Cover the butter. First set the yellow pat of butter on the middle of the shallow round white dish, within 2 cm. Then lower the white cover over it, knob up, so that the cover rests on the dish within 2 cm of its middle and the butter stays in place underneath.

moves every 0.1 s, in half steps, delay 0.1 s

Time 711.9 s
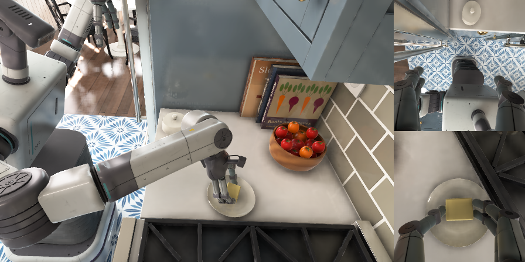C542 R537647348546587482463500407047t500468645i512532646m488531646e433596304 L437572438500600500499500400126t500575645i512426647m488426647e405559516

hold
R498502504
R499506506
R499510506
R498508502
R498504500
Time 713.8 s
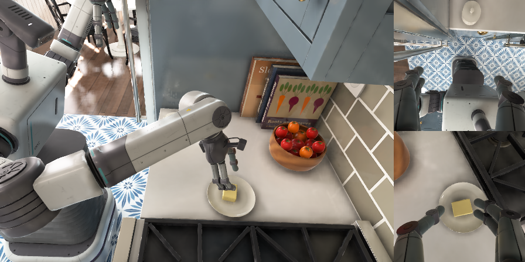C542 R535633353546587482463500407055t500463646i512535647m488535647e433591307 L437572438500600500499500400126t500575645i512426647m488426647e405558516

R443490594503500512500t500499500
R441498594503500512500
R443498594505500511500
R443496594505500511500
R443496594506500513500
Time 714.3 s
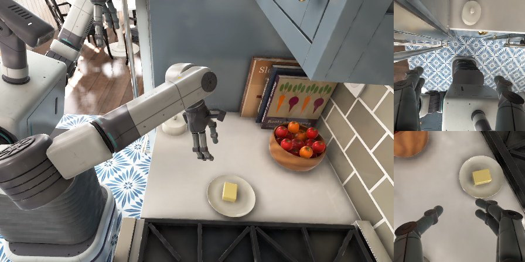C542 R521631377538591485463500407060t500461646i512538647m488538647e435586316 L438572438500600500499500400126t500575645i512426647m488426647e405558516

R441496594506500513500
R443498592505500511500e515494557
R443496592503500512500
R443496592503500512500
R445494591505500511500
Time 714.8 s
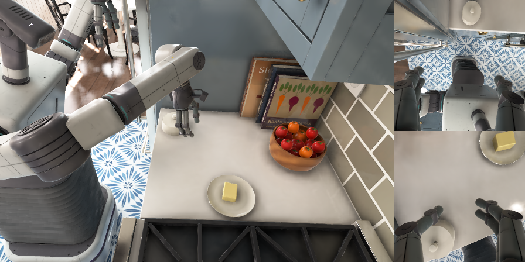C542 R506631402528595489463500407060t500461646i512538647m488538647e439584329 L437572438500600500499500400126t500575645i512426647m488426647e405559516

R446498585505500511500
R451502575506500513500
R461506559505500511500
R476510537505500509500
R486512520
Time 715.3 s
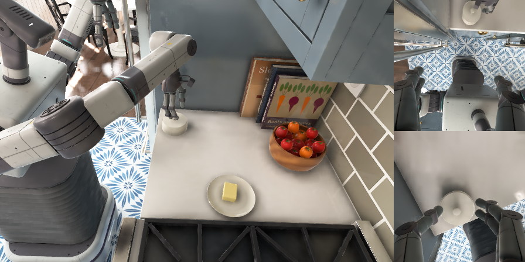C542 R493632423517598493463500407060t500461646i512538647m488538647e441585343 L437572438500600500499500400126t500575645i512426647m488426647e405559516

R493508507502500504500
hold
hold
hold
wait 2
R499498494
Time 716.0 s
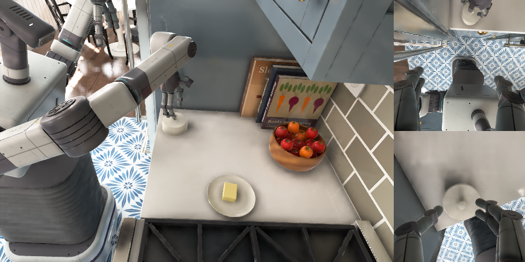C542 R492634426514599494463500407060t500461646i512538647m488538647e442586345 L437572438500600500499500400126t500575645i512426647m488426647e405559516

hold
hold
hold
R496508498t500503500i500497500m500497500
R494520499t500508500i500492500m500492500
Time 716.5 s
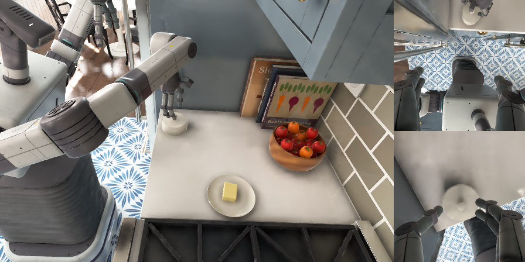C542 R492634425514599494463500407060t500461646i512538647m488538647e442586344 L437572438500600500499500400126t500575645i512426647m488426647e405559516

R496528498t500512500i500488500m500488500
R498526498t500505499i500496499m500497499
R498520498t500515496i500488497m500488497
R496512498t500503500i500496500m500496500
Rt500508498i500494499m500494499
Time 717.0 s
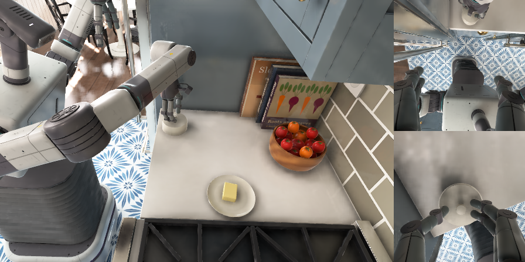C542 R491641425514599494463500407033t500475644i512525645m488526645e443589343 L437572438500600500499500400126t500575645i512426647m488426647e405559516

Rt500517495i500486497m500487497
Rt500498501i500501501m500501501
Ri500505502
Rt500488503
Rt500500502i500498501m500499501
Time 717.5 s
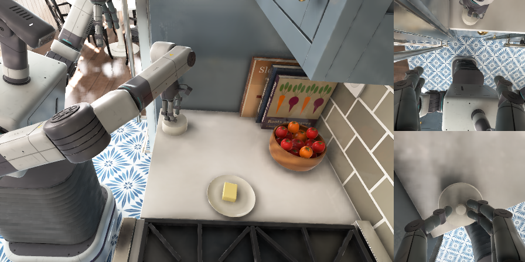C542 R491641425514599494463500407029t500477645i512523646m488523646e443589343 L437572438500600500499500400126t500575645i512426647m488426647e405559516

Rt500503501m500496500
Rt500504500i500495500m500495500
Rt500506500i500494500m500495500
Ri500494500m500495500
Rt500505500i500494500m500495500
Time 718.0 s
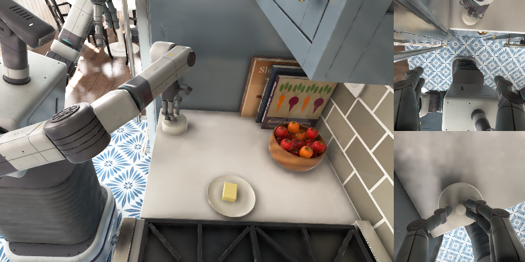C542 R491641425514599494463500407021t500480646i512518647m488519647e443589343 L437572438500600500499500400126t500575645i512426647m488426647e405559516

Rt500505500i500494500m500495500
Rt500505500i500494500m500495500
Rt500505500i500499499m500495500
Rt500500499m500495500
Rt500503499i500496499m500499500
Rt500507497i500492498m500496498
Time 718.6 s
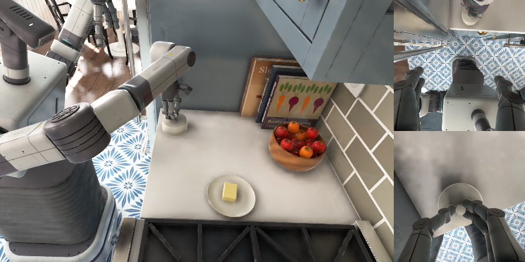C542 R491641425514599494463500407011t500486646i512514647m488513647e443589343 L437572438500600500499500400126t500575645i512426647m488426647e405559516

R498494498t500510496i500491497m500495497
R498476498t500509497
R501454494i500493498
R513434474e490478497
R528428450m500494498e488478485
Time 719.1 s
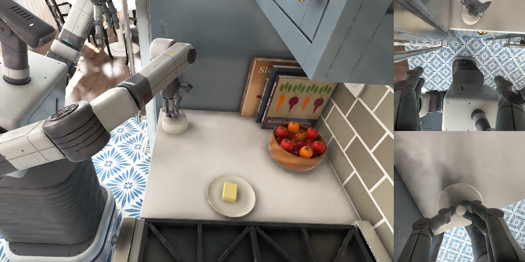C542 R491637425514599494463500407008t500487646i512511647m488512646e443588343 L438572438500600500499500400126t500575645i512426647m488426647e405559516

R545448424t500509496i500492496m500493497
R555480407t500510495i500491496m500492497
R562494396t500511495
R560498398
R560496396t500510496
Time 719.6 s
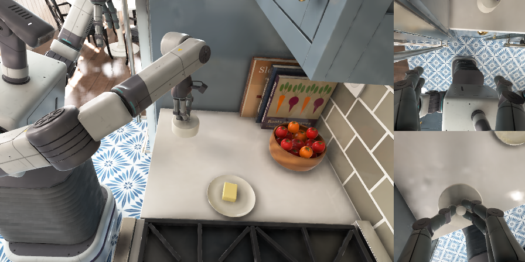C542 R503627406514599495463500407007t500487645i512511647m488512646e441586334 L438572438500600500499500400126t500575645i512426647m488426647e405559516

R556496400
R558496398
R560496400
R560496400
R559496402
